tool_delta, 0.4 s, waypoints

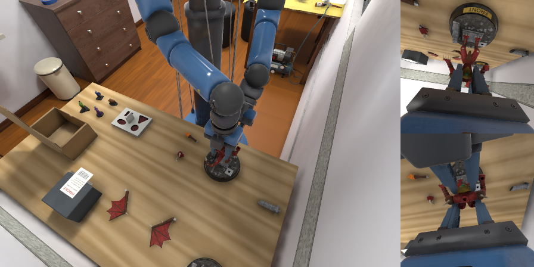R 43 544 302, -1 100 -4, 86 0 -50, 37. L 68 552 344, -41 62 -67, 85 1 -52, 24. Base. Camera 687, -3 83 56, 100 4 0

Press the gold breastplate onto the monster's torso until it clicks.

R500500500500500500463 L500500498500501500518 B500500500
